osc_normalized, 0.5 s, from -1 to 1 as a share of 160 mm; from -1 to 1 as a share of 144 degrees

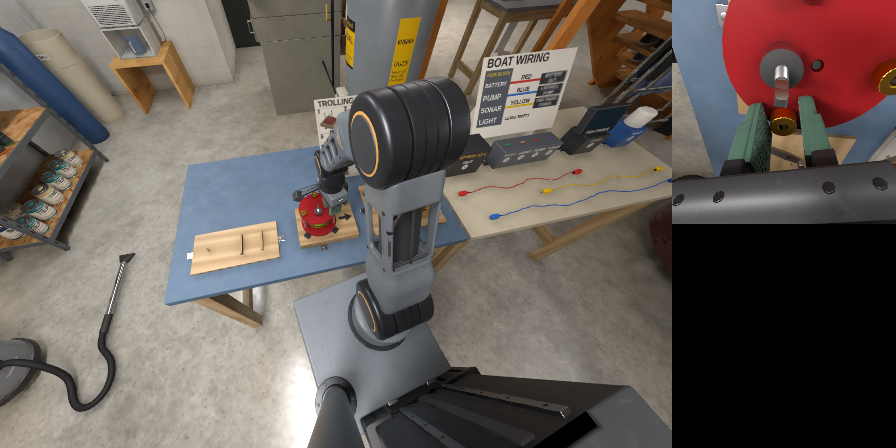R 407 -8 953, 0 0 -100, 99 14 0, 27. Base. Head -22 58. Camera 4 141 1536, 49 -20 -85, -37 -93 0

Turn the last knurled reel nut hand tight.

[0.000, 0.002, -0.001, 0.000, -0.001, 0.421, 0.42, 0.000, 0.000, 0.000, 0.000, 0.000]
